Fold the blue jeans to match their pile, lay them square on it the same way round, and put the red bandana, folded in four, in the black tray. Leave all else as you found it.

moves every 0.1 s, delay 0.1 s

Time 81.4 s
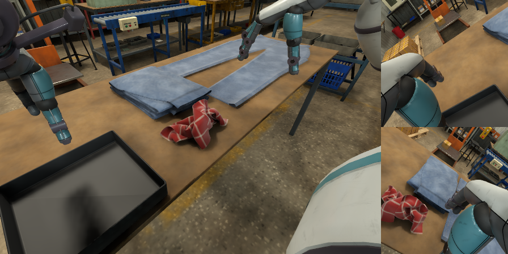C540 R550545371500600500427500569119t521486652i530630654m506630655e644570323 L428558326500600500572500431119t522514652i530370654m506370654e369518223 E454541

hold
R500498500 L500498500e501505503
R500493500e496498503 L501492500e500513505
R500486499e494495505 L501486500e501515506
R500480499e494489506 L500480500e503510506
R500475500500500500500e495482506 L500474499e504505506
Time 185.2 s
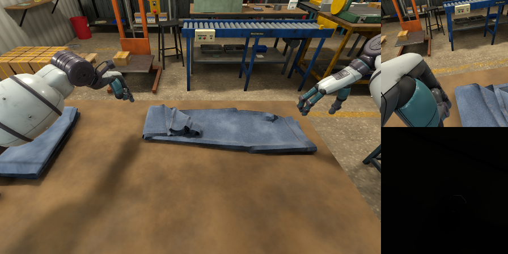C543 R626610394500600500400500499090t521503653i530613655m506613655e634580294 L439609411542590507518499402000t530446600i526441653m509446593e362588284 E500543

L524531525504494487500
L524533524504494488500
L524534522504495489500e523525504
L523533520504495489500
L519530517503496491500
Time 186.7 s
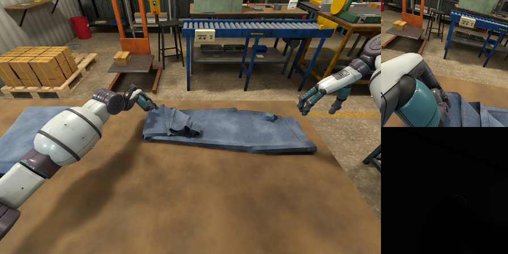C543 R626609394500600500400500499090t521503653i530613655m506613655e634580294 L457633429566573520530499404000t530446600i526441653m509446593e382608288 E500543

L501506501
L502506501
L502506500500499501500
L502505500
L503505501
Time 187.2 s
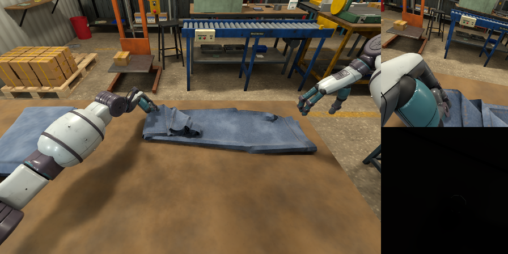C543 R626609394500600500400500499090t521503653i530613655m506613655e634580294 L458636429565573520530500405000t530446600i526441653m509446593e383609288 E500543

L504505501
L504505501
L504504500
L505503500
L506503500
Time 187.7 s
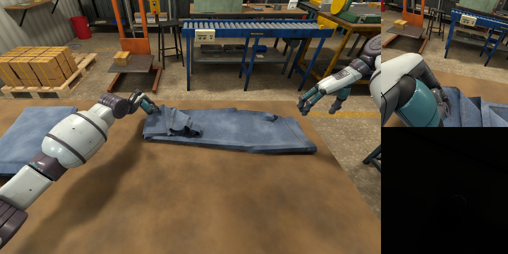C543 R626609394500600500400500499090t521503653i530613655m506613655e634580294 L460639430565573520530500405000t530446600i526441653m509446593e385611288 E500543

L506503501
L506502501
L506502500
L506501500
L506501500i499498501
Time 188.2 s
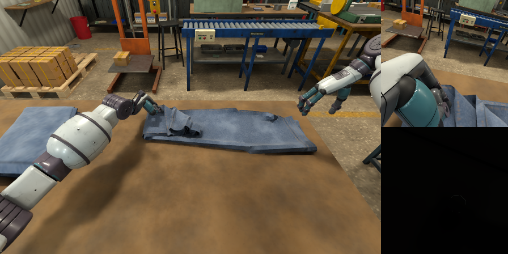C543 R626609394500600500400500499090t521503653i530613655m506613655e634580294 L463640430565573521530500405000t530446600i526441653m509446593e387612289 E500543

L506500500
L506501500
L506501500i500499500
L507500500
L507500500i499500500
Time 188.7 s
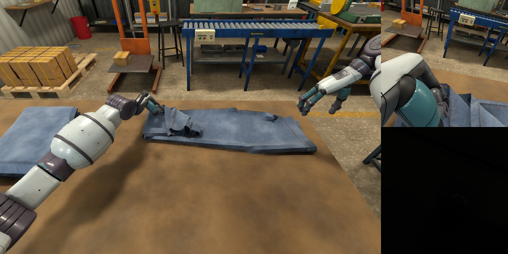C543 R626609394500600500400500499090t521503653i530613655m506613655e634580294 L466640430565573521530500405000t530446600i526440654m509446593e389613289 E500543

L506500500i500499500e501499502
L506500499e500499501
L506499499
L506500499
L506500500i499498501
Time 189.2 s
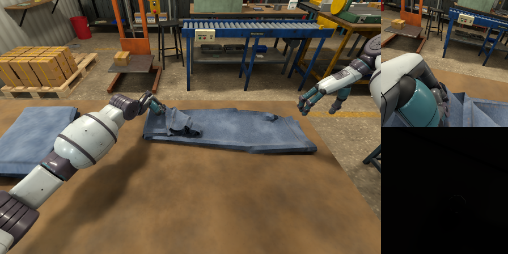C543 R626609394500600500400500499090t521503653i530613655m506613655e634580294 L469640429565573521530500405000t530446600i526441653m509446593e390613290 E500543

L506499500
L506499500
L505499500i500499500
hold
hold
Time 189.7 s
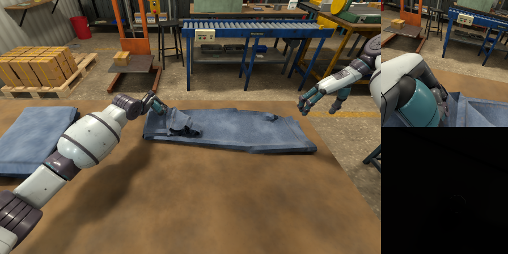C543 R626609394500600500400500499090t521503653i530613655m506613655e634580294 L472640429565573521530500405000t530446600i526440654m509446593e391613291 E500543

hold
L503499499
L507498498
L512497498501500500500
L515497498i499498500
L517497498
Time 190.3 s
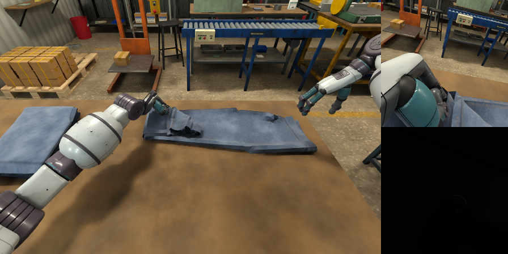C543 R626609394500600500400500499090t521503653i530613655m506613655e634580294 L474639429565573521530500405000t530446600i526440654m509446593e393614291 E500543

L518496498
L519496498i499497501
L520497499
L519498499i499498500e509500506
L519499499i500500499
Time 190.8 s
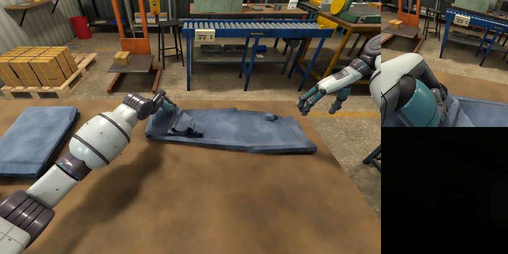C543 R626609394500600500400500499090t521503653i530613655m506613655e634580294 L483637428565573521530501405000t530446600i525438654m509446593e398616292 E500543

L520499499i500501499
L521500499i500501500
L520499500i500500501
L519499500i500502500
L518500499i500503499
